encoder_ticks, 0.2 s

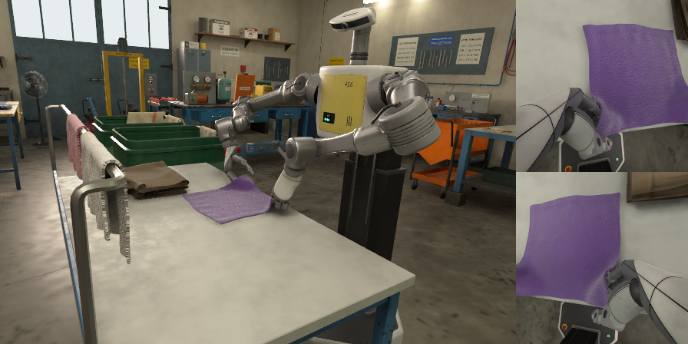R joints 21 72 -43 135 81 -68 88, 380 -222 847, -58 61 -54, 61 -10 -78, 25, tips 15 30 135, 25 70 135, 7 71 135, -11 71 131. L joints 66 53 -96 135 60 -47 132, 380 17 848, -58 -61 -54, -61 -11 78, 23, tips 15 -31 134, 25 -70 136, 7 -71 136, -12 -71 131. Torso joints 721. Base. Camera 1077 911 1236, -53 -81 -26, -84 54 4
2285,2867,1560,3582,2972,1280,3049,25,15,30,135,25,70,135,7,71,135,-11,71,131,2804,2653,953,3588,2731,1511,3546,23,15,-31,134,25,-70,136,7,-71,136,-12,-71,131,721,0,0,2048

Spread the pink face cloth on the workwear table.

2285,2868,1561,3585,2973,1279,3050,30,15,27,135,25,74,135,7,74,136,-11,74,131,2805,2653,954,3590,2731,1510,3548,30,15,-27,134,24,-74,136,7,-74,136,-12,-74,131,721,0,0,2048
